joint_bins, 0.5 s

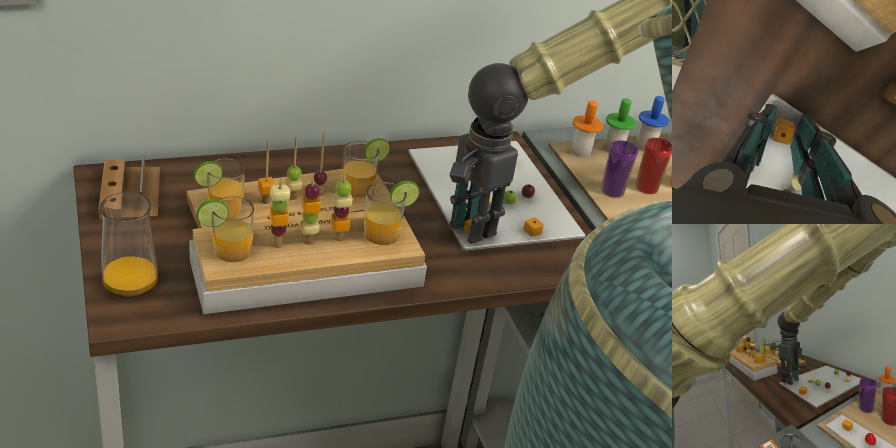R joints 141 45 33 130 -71 -58 -24, 556 -225 28, 0 0 -100, 100 -7 0, 32. Torso joints 539. Base. Camera -300 770 955, 62 -51 -59, -60 -80 7

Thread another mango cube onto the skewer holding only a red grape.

128 128 128 128 128 128 128 29 128 128 128 128
